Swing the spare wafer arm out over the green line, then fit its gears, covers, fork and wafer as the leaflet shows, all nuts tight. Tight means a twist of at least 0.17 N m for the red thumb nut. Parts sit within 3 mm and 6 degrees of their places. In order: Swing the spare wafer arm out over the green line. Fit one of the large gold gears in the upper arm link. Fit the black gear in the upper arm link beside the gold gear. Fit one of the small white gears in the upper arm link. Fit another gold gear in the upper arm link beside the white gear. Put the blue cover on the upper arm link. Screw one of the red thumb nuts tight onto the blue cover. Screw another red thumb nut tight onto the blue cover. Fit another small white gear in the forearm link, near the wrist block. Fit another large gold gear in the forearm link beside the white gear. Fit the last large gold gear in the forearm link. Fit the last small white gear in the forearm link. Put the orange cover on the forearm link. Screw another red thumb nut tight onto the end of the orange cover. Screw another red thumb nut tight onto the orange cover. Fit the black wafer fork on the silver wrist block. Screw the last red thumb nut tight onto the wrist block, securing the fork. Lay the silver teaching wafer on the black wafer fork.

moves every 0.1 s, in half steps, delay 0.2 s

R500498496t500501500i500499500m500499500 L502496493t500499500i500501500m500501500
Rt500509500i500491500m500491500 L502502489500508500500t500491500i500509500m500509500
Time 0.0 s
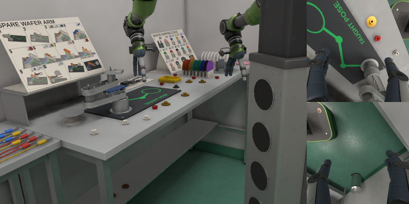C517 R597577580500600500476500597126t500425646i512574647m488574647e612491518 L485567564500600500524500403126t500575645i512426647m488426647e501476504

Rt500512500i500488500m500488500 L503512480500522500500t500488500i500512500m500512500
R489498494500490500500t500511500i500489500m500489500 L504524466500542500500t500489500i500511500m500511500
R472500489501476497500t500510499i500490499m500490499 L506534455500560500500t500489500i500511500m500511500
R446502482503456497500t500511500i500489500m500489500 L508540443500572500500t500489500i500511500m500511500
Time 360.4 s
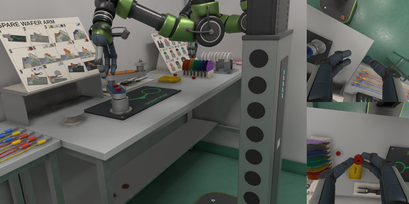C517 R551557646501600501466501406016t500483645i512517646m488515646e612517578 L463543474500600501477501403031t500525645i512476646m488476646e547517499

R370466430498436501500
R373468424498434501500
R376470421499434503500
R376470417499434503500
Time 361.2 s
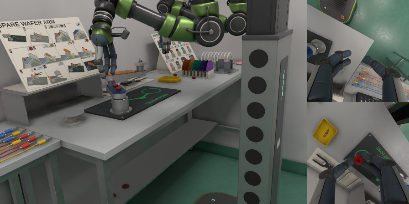C517 R511547622501600501534500406016t500483645i512517646m488515646e595518589 L463543474500600501477501403031t500525645i512476646m488476646e547517499

R380484411499436503500
R380488409499436503500
R380494409499436503500
R379498407499436503500
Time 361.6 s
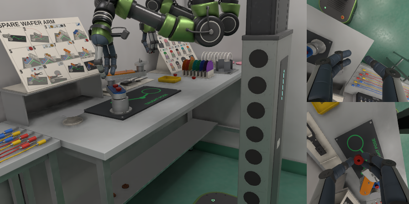C517 R492544608501600501565500424016t500483645i512517646m488515646e582517589 L463543474500600501477501403031t500525645i512476646m488476646e548517499

R379504407499436503500
R380512405499436503500
R386520404498438501500
R393526406498442501500
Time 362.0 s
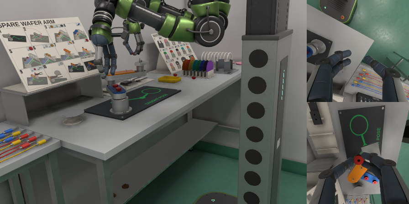C517 R473544594501600501587499450016t500483645i512517646m488515646e568514587 L463543474500600501477501403031t500525645i512476646m488476646e548517499

R405532414499448503500
R424534430497458503500
R446536448497470503500
R466532466499480503500
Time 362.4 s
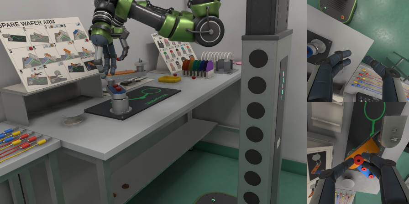C517 R456549579502600501598499479016t500483645i512517646m488515646e556509584 L463543474500600501477501403031t500525645i512476646m488476646e548517499

R482526481499488503500
R493518492
R497510497
hold
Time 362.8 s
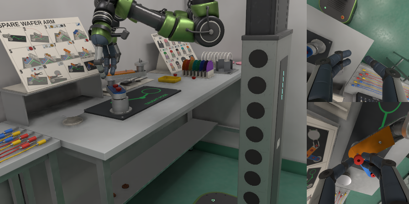C517 R450554574501600501600499491016t500483645i512517646m488515646e553507583 L463543474500600501477501403031t500525645i512476646m488476646e548517499

hold
hold
hold
hold
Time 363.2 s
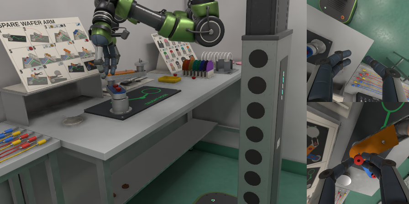C517 R450555573500600500600500491016t500483645i512517646m488515646e553507583 L463543474500600501477501403031t500525645i512476646m488476646e548517499

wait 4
R504500500
R507502502
R508504505
R508508503
R506510504
R504512500500506500500
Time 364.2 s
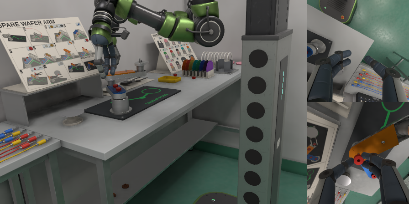C517 R450555574500600500600500491016t500483645i512517646m488515646e553507583 L463543474500600501477501403031t500525645i512476646m488476646e548517499

R503512501500510500500
R502512499500518500500
R503510501500524500500
R503508501501528502500
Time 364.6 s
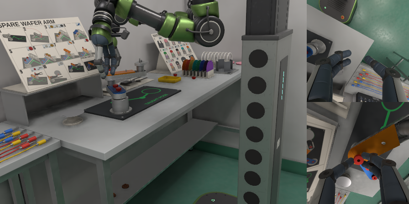C517 R451558574501600500599500488016t500483645i512517646m488515646e553507583 L463543474500600501477501403031t500525645i512476646m488476646e548517499

R503508501501528502500
R504506500501520502500
R504502500
hold
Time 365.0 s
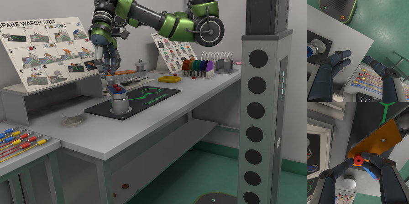C517 R450559574500600500596500474016t500483645i512516646m488515646e553507582 L463543474500600501477501403031t500525645i512476646m488476646e548517499

hold
hold
R504500500499544498500
R504500500499586498500
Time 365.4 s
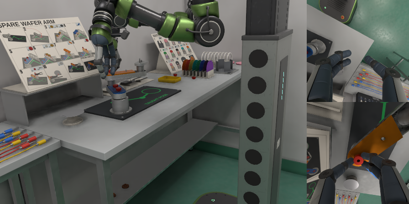C517 R450559574500600500596500471015t500483645i512516646m488515646e553507582 L463543474500600501477501403031t500525645i512476646m488476646e548517499

R504500500500622500500
R504500500503638501500
R504500500503644501500
R504500500503644501500
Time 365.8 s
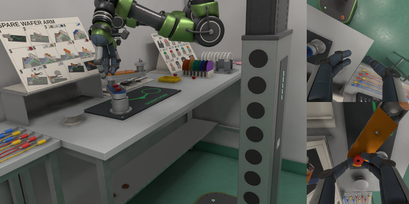C517 R451559574501600499574499433015t500482645i512515646m488514646e547503578 L463543474500600501477501403031t500525645i512476646m488476646e548517499

R504500500502644499500
R504500500504644499500
R504500500501644497500
R504498500503638497500
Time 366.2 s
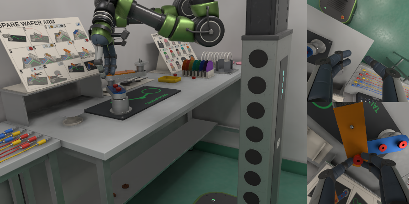C517 R451559574500600499506499400015t500482645i512515646m488514646e534492575 L463543474500600501477501403031t500525645i512476646m488476646e548517499

R505498502503602497500
hold
hold
R506498500
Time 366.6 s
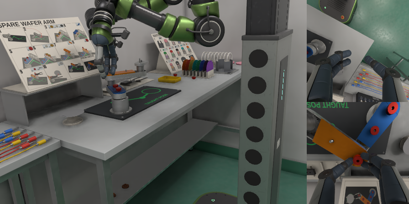C517 R451559574500600500442500419015t500482645i512515646m488513646e521477574 L463543474500600501477501403031t500525645i512476646m488476646e548517499

hold
R504498500498502501500
hold
hold
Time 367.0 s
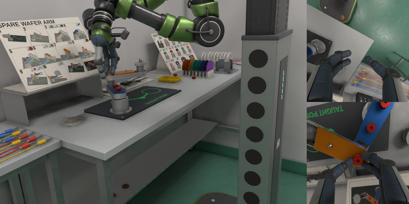C517 R451559574501600501437501422015t500482645i512515646m488514646e520476575 L463543474500600501477501403031t500525645i512476646m488476646e548517499

R504498500500496500500t500508498i500495499m500496499
R506500500501484502500t500503499i500498499m500499499
R504500500499446503500t500499500i500501500m500501500
R504500500498402501500t500498500i500502500m500502500
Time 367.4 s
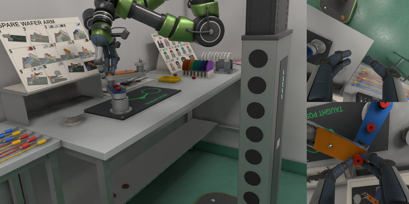C517 R451559574501600500437501422016t500482645i512515646m488514646e521477575 L463543474500600501477501403031t500525645i512476646m488476646e548517499

R504500500498368501500t500498500m500502500
R505498502500352500500
R503498503503346501500
R503496503503344503500
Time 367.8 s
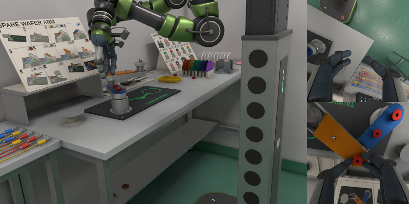C517 R451560574501600498483498401021t500479646i512517646m488516646e533491575 L463543474500600501477501403031t500525645i512476646m488476646e548517499

R503496503501344504500
R503496501501344504500
R503498501500346504500
R501498502500354504500
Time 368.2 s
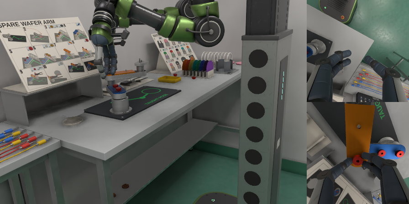C517 R451560574502600499563498422021t500479645i512517646m488516646e547503578 L463543474500600501477501403031t500525645i512476646m488476646e548517499

R499496503500392506500
Rt500501499
Rm500501500
Rt500501500i500501500
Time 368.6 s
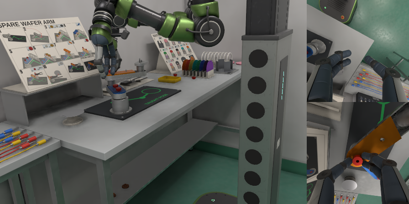C517 R451560574501600500599499484021t500479645i512517646m488516646e553507582 L463543474500600501477501403031t500525645i512476646m488476646e548517499

Rm500501500
hold
Rt500503500i500496500m500497500
Rt500504500
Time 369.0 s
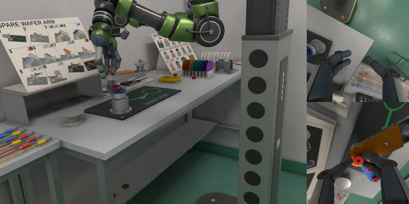C517 R450559574500600500600500490019t500481645i512518647m488517646e554507583 L463543474500600501477501403031t500525645i512476646m488476646e548517499

Rt500504500i500495500m500501500
Rt500501500i500499500m500499500
Rt500505498i500496498m500496499
Rt500506497i500495497m500494498
R503500501500506500500
R504500500499544498500t500507498i500494498m500494498
R504498500499588498500
R504498500500626500500
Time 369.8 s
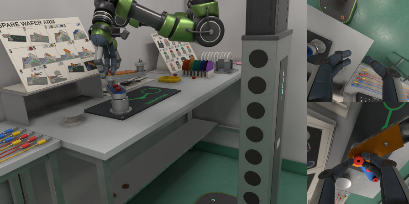C517 R450559574501600500599499485017t500483645i512516646m488516646e553507583 L463543474500600501477501403031t500525645i512476646m488476646e548517499

R503498501502646499500t500508497
R503498501503656501500t500510497i500494499
R503498501503658501500t500511496i500493498m500494498
R503498501504660500500
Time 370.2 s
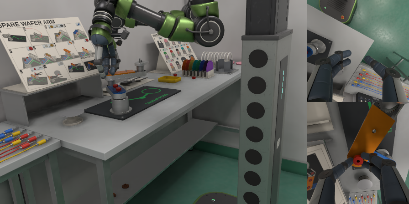C517 R451560574502600498564498423016t500482645i512516646m488515646e546502578 L463543474500600501477501403031t500525645i512476646m488476646e548517499

R503496501504658499500
R503496501504658499500
R504496500503654497500
R505494502503616497500
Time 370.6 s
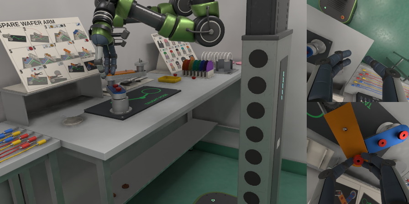C517 R451560574500600498484498401016t500483645i512516646m488514646e531490575 L463543474500600501477501403031t500525645i512476646m488476646e548517499

R505494502501570497500
hold
hold
hold
